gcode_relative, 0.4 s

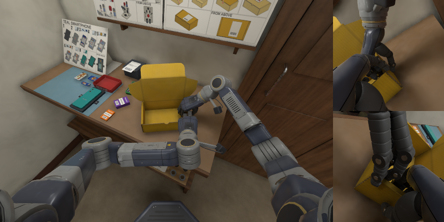R 544 -104 24, 8 1 -100, -6 100 0, 5, tips 14 38 122, 21 57 125, 4 59 124, -13 60 122, -27 88 110. L 440 -103 59, 34 -7 -94, -93 14 -35, 91, tips 15 2 124, 23 -100 124, 5 -109 121, -12 -96 121, -27 -93 108. Base. Head 0 50. Camera 106 6 588, 64 0 -76, 0 -100 0

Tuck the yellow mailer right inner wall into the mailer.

T1 G91 G1 X0.3 Y-0.2 Z-0.2 A0.0 B0.0 C0.0 S0.0
T2 G91 G1 X0.3 Y-0.1 Z-0.2 A0.0 B0.0 C0.0 S77.3
T2 M100 (index) -1.3 4.4 0.4
T2 M100 (middle) -0.1 13.9 0.7
